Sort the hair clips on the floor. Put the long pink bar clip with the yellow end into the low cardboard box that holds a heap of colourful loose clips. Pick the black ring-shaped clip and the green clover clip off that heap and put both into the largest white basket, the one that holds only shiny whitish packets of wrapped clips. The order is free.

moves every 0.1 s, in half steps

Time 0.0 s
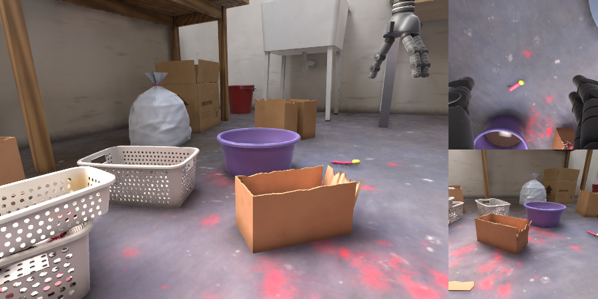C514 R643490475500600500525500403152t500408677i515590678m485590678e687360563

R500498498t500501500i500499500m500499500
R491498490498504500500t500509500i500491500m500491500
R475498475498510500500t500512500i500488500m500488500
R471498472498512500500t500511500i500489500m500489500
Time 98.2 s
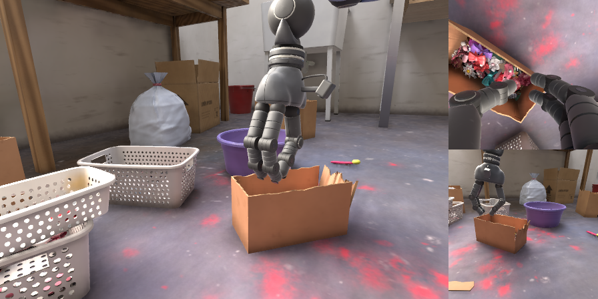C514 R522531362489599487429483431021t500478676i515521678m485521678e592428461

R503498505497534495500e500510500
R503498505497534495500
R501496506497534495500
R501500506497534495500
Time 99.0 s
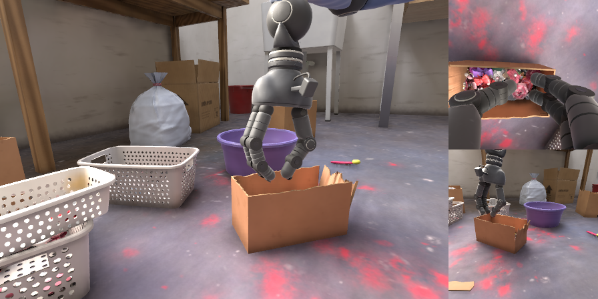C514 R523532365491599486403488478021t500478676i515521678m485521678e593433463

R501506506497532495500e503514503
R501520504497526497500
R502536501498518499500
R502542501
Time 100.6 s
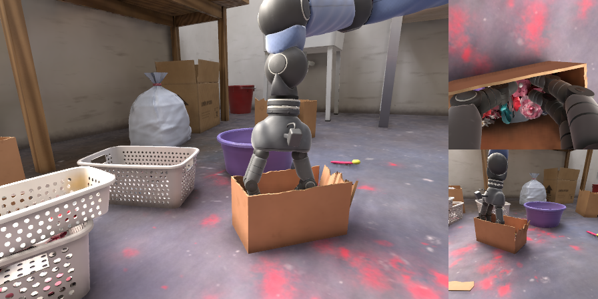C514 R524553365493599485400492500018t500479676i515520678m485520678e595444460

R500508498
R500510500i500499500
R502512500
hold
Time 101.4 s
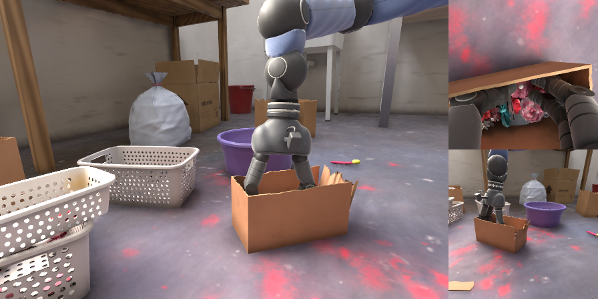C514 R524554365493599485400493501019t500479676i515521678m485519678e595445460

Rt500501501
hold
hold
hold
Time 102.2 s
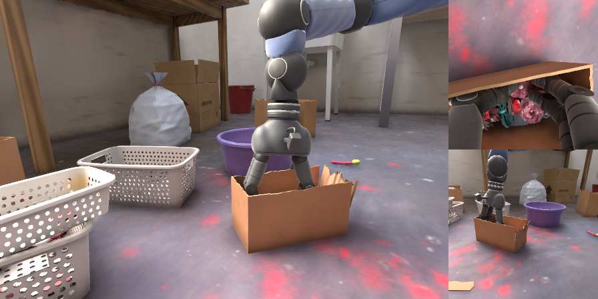C514 R524554365493599485400493501020t500478677i515521678m485520678e595445460

Ri500496500
R500498500496500501500
R498492500490500502500t500503499i500497499m500499500
R498492500486502503500t500503499i500497499
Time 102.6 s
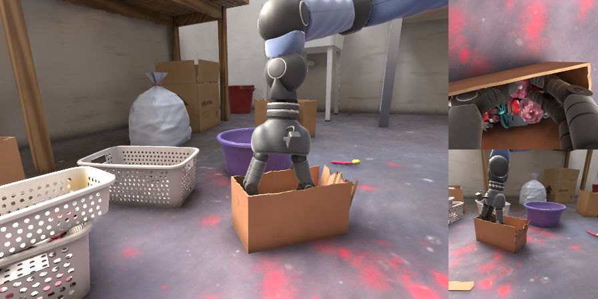C514 R523553365492598482400492501017t500480677i515519679m485519678e596446463

R498496499484504504500t500501500i500499499
R496500499484504504500
R494502499487502505500
R496500501491500504500
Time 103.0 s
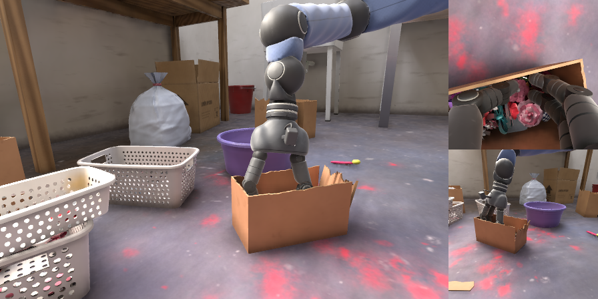C514 R522554364489595472401489504015t500481676i515518678m485519678e599449470

R500498500496500501500
hold
hold
R500498502
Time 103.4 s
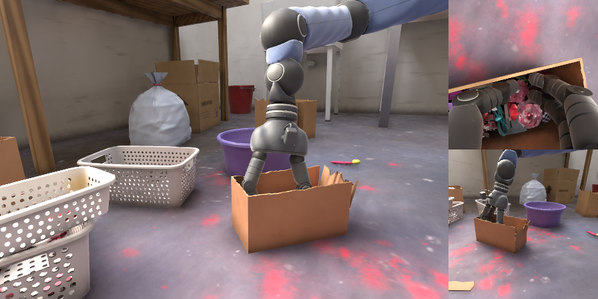C514 R522554364488595471401489505015t500481676i515518678m485519678e599450472

R500502502499500502500
R500504500t500499500
R500504502499502502500
R500496500500500500500
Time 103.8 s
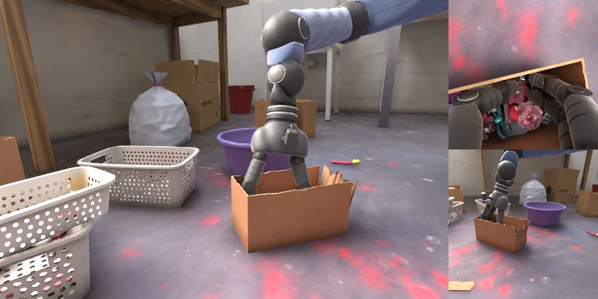C514 R522555364487594470401488505015t500481676i515518678m485519678e600451473

R500494500500500500500t500499501
R500496500
hold
hold
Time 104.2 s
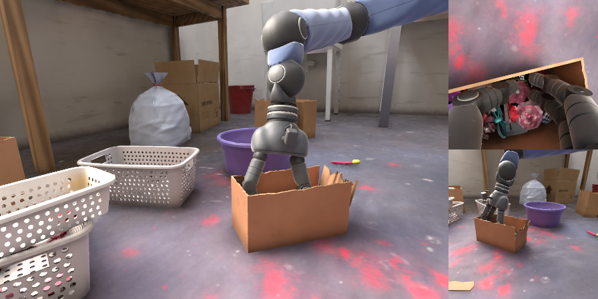C514 R522554364487594469401488505016t500480677i515518678m485519678e600451473

hold
R499478502
R499460504
R499446504
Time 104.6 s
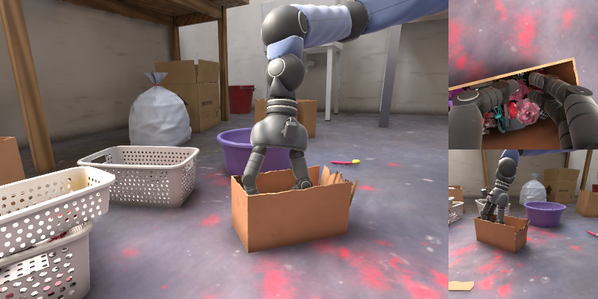C514 R522550365487594469401488505016t500480677i515518678m485519678e600449474

R500442500
R500428500500496502500
R500420500500492502500t500496499i500505500m500504500e493462506
R497440497503482503500e490464494
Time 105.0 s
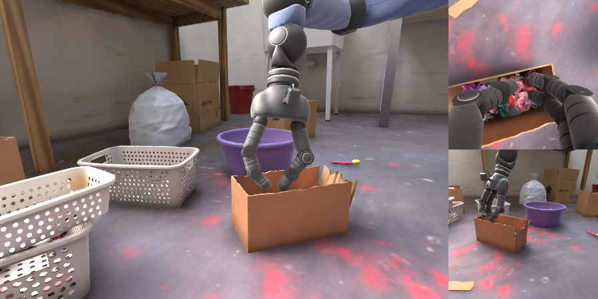C514 R522535365486594469401486503017t500480677i515519678m485519678e599442477

R497472495508470506500e489474482
R498490492508466508500t500498500e488484476
R496492493508466508500e490488478
R498492492506466509500e491488482
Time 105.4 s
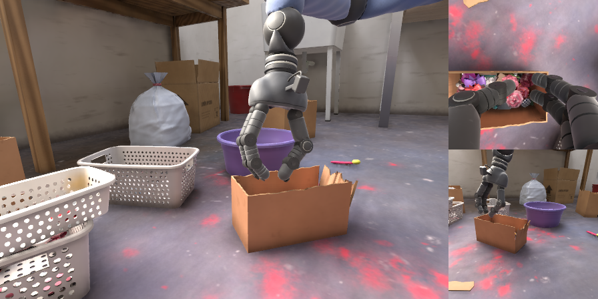C514 R521532364488595471404481478024t500476676i515523678m485522678e597437473

R500494492506464509500e491484482
R499496494508466508500
R497496495508466508500
R498496492506466507500
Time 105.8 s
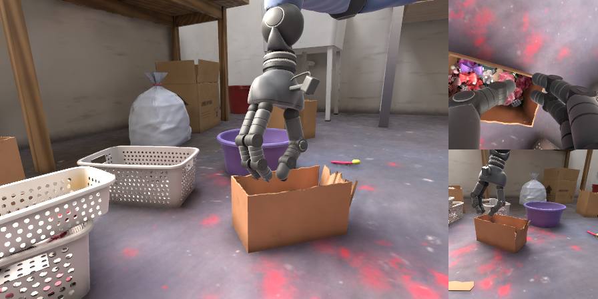C514 R520532362490596473415477452024t500476676i515523678m485522678e595433470

R498496492506466509500
R498496492508466508500
R498496492508466508500
R499498494508466508500
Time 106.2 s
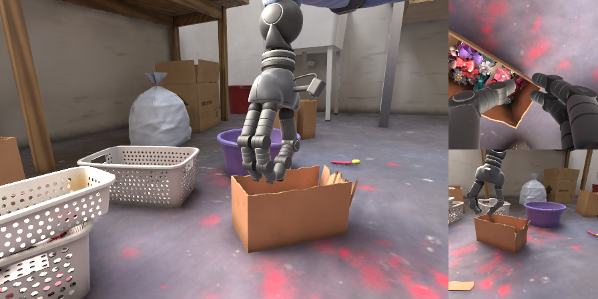C514 R520531361491597476432476430024t500476676i515523678m485522678e594430465

R499498494506466509500
R498496492506466509500e493482481
R498496492508466508500
R498496492508466508500
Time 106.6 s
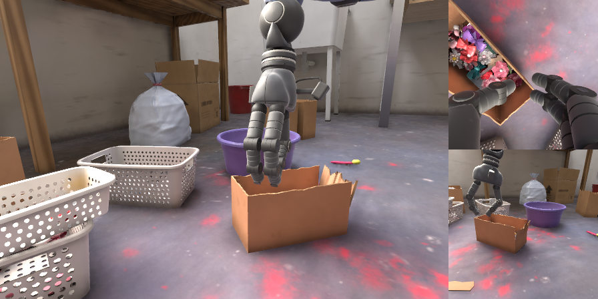C514 R519532359491597479455477414024t500476676i515523678m485522678e592426461

R498496492506466509500
R498496492506466509500
R499496494506466509500
R499498494506466509500
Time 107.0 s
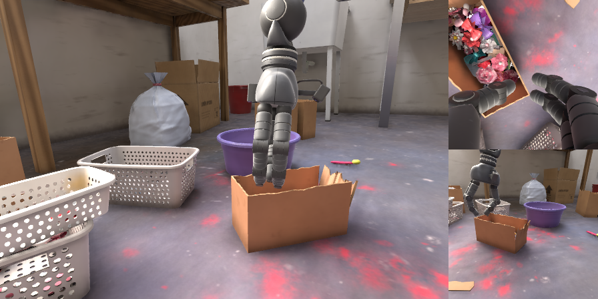C514 R519532358490598481481479404024t500476676i515523678m485522678e591423458

R499498494508466508500
R498498492508466508500
R500500492506466509500
R501502494506466509500e494488483
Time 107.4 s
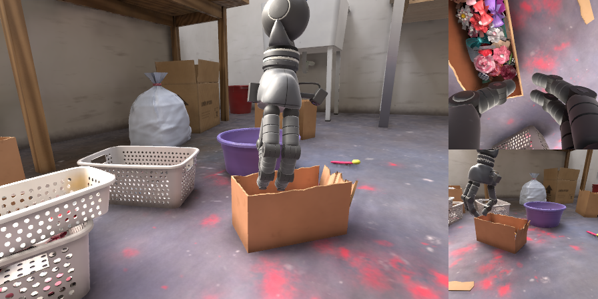C514 R518532356488598483509484402024t500476676i515523678m485522678e591420455

R499504494506468509500
R498512492506470509500
R499528496506474507500
R501550496503486503500
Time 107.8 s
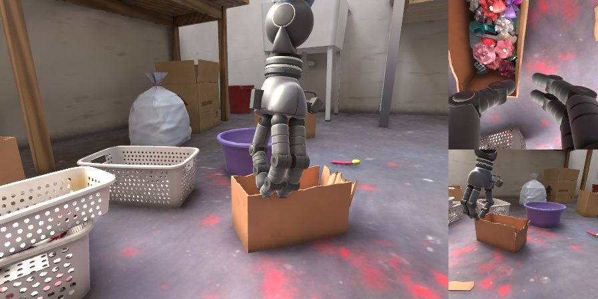C514 R518536355486598485532490406024t500476676i515523678m485522678e590419452

R502566500
R500562500
R500548500
R500524500500500502500
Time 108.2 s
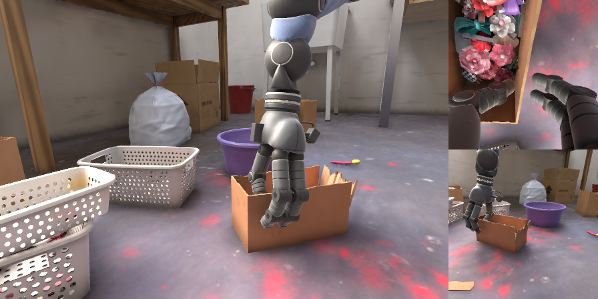C514 R518550355487598485533490406024t500476676i515523678m485522678e590427450

Re498504492
hold
hold
hold
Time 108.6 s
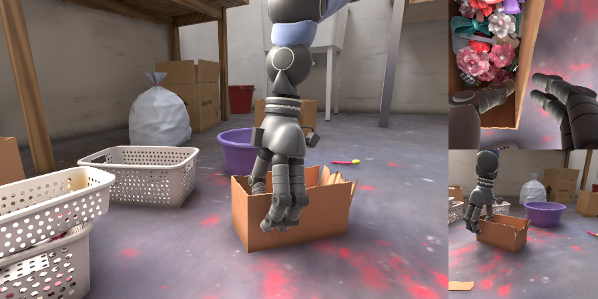C514 R518551355486598485534491406024t500476676i515523678m485522678e590427449

hold
R500498500
R502504500
R504508499
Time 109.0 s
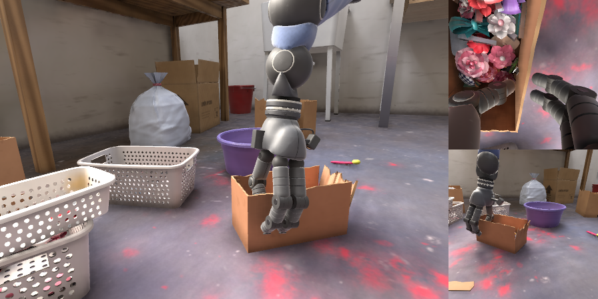C514 R518552355486598485534491406024t500476676i515523678m485522678e590427449

R503508497
R501506498
R502506500
R504506501
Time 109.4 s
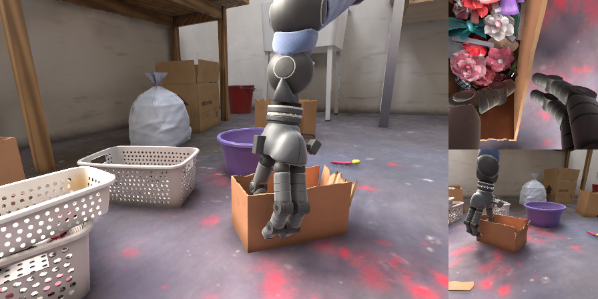C514 R519554355486598485534491406024t500477676i515523678m485522678e590429449

R505504505
R506502507t500499501
R503500505
hold
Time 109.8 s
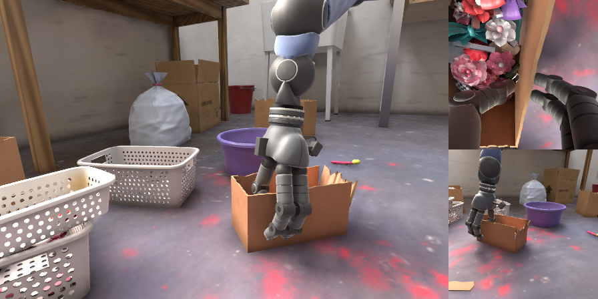C514 R520555356486598485534491406024t500476677i515523678m485522678e590429450

hold
hold
R503498503t500499500
R504498507
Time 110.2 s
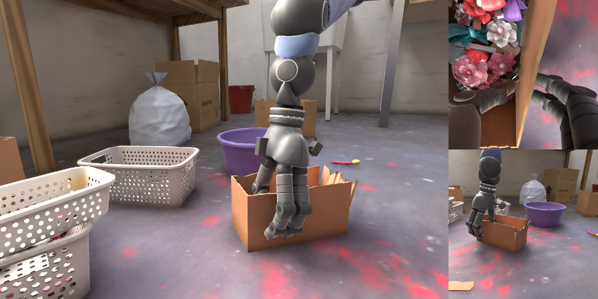C514 R520555356486598485534491406024t500476677i515523678m485522678e590429450

R504498507
R505498505t500499500
R505498503
hold
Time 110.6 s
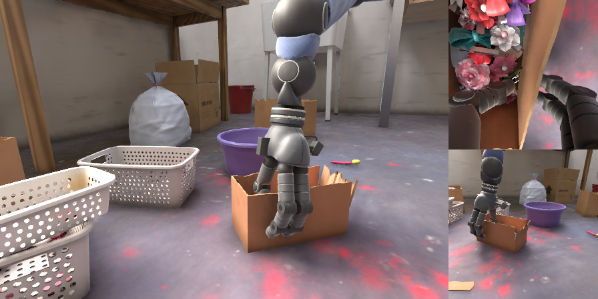C514 R521555357486598485534491406025t500476676i515523678m485522678e591430452

hold
R500496502
R501496504
hold
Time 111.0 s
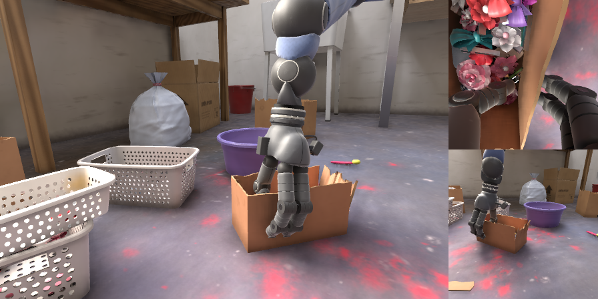C514 R521555358486598485534491406025t500475676i515523678m485522678e591429452

hold
R498494500
R496490499
R495482497
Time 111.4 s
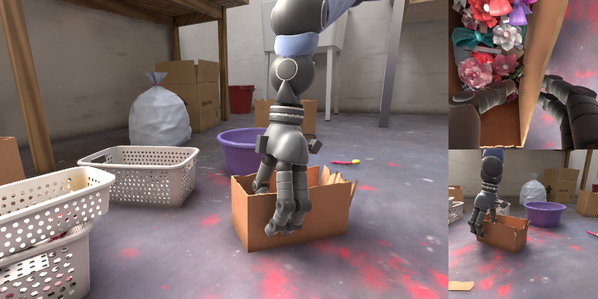C514 R520554358486598485534491406025t500475676i515523678m485522678e591429452

R497474497
R500464498
R502462501
R502474501
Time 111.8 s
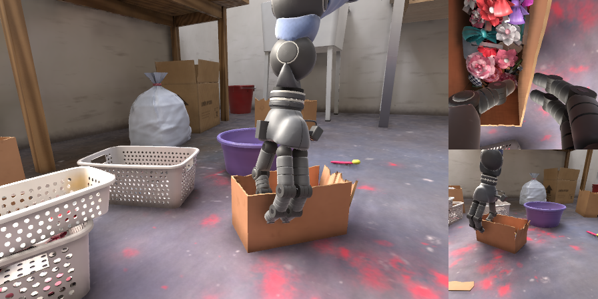C514 R520547358486598485534491406025t500475676i515523678m485522678e591426454

hold
hold
hold
R516498500
R533500500e504498516
